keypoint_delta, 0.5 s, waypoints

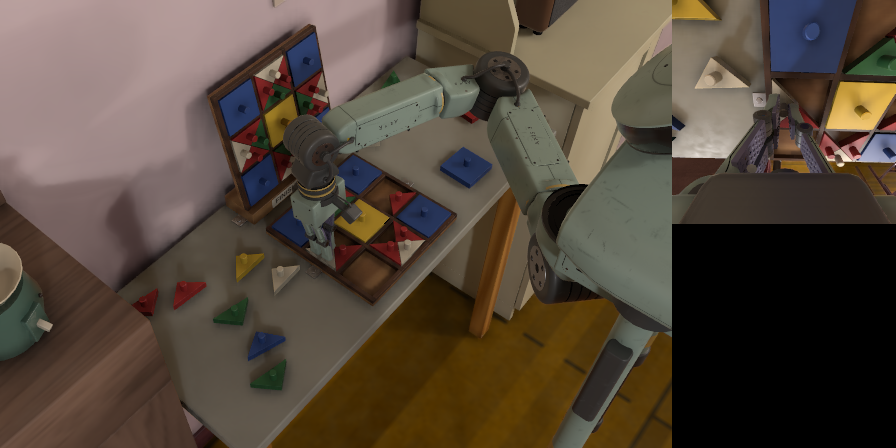R -33 1088 841, 7 100 -5, 62 0 78, 10. Base. Camera 1133, -1 77 63, 100 1 0

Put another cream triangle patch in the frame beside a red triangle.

R500500500490500488509500512 B500500500
